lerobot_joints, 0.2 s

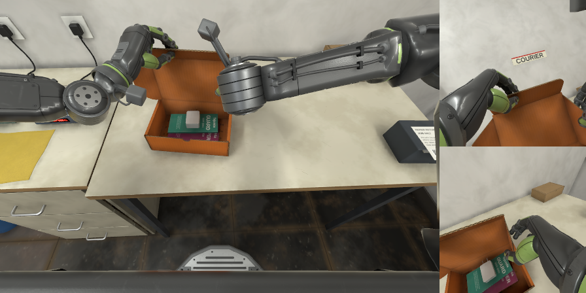R joints 105 22 -103 119 46 -91 162, 508 -15 189, 49 44 -75, 68 -73 2, 36, tips 15 23 124, 23 76 125, 6 71 125, -10 39 65, -22 39 58. L joints 118 54 -132 126 150 49 -34, 544 118 265, 69 -52 -50, -58 2 -81, 0, tips 16 -40 123, 25 -52 125, 6 -51 124, -10 -43 56, -22 -42 51. Torso joints 408. Base. Head 0 55. Camera 95 2 516, 57 0 -82, 0 -100 0
{"right_j1.pos": 104.8, "right_j2.pos": 21.8, "right_j3.pos": -103.3, "right_j4.pos": 118.8, "right_j5.pos": 46.0, "right_j6.pos": -90.9, "right_j7.pos": 161.8, "right_grip.pos": 37, "right_thumb_x.pos": 14.6, "right_thumb_y.pos": 22.8, "right_thumb_z.pos": 124.2, "right_index_x.pos": 23.1, "right_index_y.pos": 76.2, "right_index_z.pos": 124.8, "right_middle_x.pos": 6.1, "right_middle_y.pos": 71.2, "right_middle_z.pos": 125.1, "right_ring_x.pos": -9.8, "right_ring_y.pos": 39.1, "right_ring_z.pos": 64.7, "right_little_x.pos": -21.6, "right_little_y.pos": 39.0, "right_little_z.pos": 58.4, "left_j1.pos": 117.8, "left_j2.pos": 53.8, "left_j3.pos": -132.3, "left_j4.pos": 125.5, "left_j5.pos": 150.3, "left_j6.pos": 48.9, "left_j7.pos": -33.8, "left_grip.pos": 0, "left_thumb_x.pos": 15.7, "left_thumb_y.pos": -40.0, "left_thumb_z.pos": 122.6, "left_index_x.pos": 24.7, "left_index_y.pos": -52.3, "left_index_z.pos": 124.5, "left_middle_x.pos": 6.0, "left_middle_y.pos": -51.3, "left_middle_z.pos": 123.9, "left_ring_x.pos": -9.9, "left_ring_y.pos": -42.8, "left_ring_z.pos": 56.0, "left_little_x.pos": -21.8, "left_little_y.pos": -42.0, "left_little_z.pos": 50.8, "t1.pos": 407.6, "forward.pos": 0.0, "left.pos": 0.0, "turn_left.pos": 0.0, "pan.pos": 0.0, "tilt.pos": 55.0}

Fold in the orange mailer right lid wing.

{"right_j1.pos": 105.0, "right_j2.pos": 26.3, "right_j3.pos": -104.0, "right_j4.pos": 119.7, "right_j5.pos": 45.1, "right_j6.pos": -88.1, "right_j7.pos": 159.0, "right_grip.pos": 34, "right_thumb_x.pos": 14.7, "right_thumb_y.pos": 22.5, "right_thumb_z.pos": 124.3, "right_index_x.pos": 24.1, "right_index_y.pos": 69.5, "right_index_z.pos": 124.3, "right_middle_x.pos": 6.1, "right_middle_y.pos": 71.1, "right_middle_z.pos": 125.0, "right_ring_x.pos": -9.8, "right_ring_y.pos": 40.3, "right_ring_z.pos": 65.9, "right_little_x.pos": -20.6, "right_little_y.pos": 39.0, "right_little_z.pos": 59.6, "left_j1.pos": 117.8, "left_j2.pos": 53.5, "left_j3.pos": -132.2, "left_j4.pos": 125.5, "left_j5.pos": 150.4, "left_j6.pos": 49.0, "left_j7.pos": -33.9, "left_grip.pos": 0, "left_thumb_x.pos": 17.1, "left_thumb_y.pos": -68.8, "left_thumb_z.pos": 107.7, "left_index_x.pos": 19.7, "left_index_y.pos": -38.3, "left_index_z.pos": 117.5, "left_middle_x.pos": 4.7, "left_middle_y.pos": -36.2, "left_middle_z.pos": 114.1, "left_ring_x.pos": -10.2, "left_ring_y.pos": -42.3, "left_ring_z.pos": 56.2, "left_little_x.pos": -21.3, "left_little_y.pos": -41.6, "left_little_z.pos": 51.0, "t1.pos": 407.4, "forward.pos": 0.0, "left.pos": -0.1, "turn_left.pos": 0.0, "pan.pos": -0.1, "tilt.pos": 54.9}
